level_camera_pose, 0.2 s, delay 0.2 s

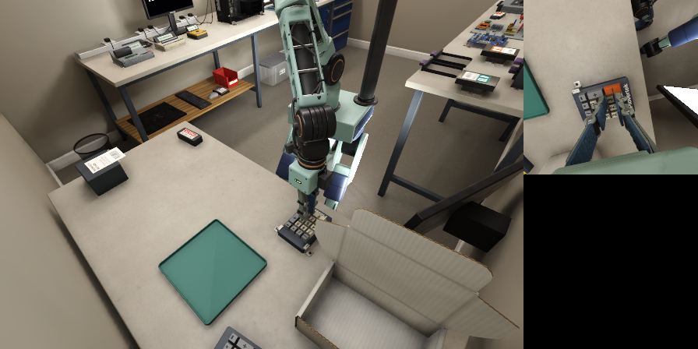R 86 586 450, 0 100 0, 69 0 72, 19. Base. Camera 642, -5 70 71, 100 7 0
R522646362500600500569500572019 B500500500

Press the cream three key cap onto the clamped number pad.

R521646363500600500569500572000
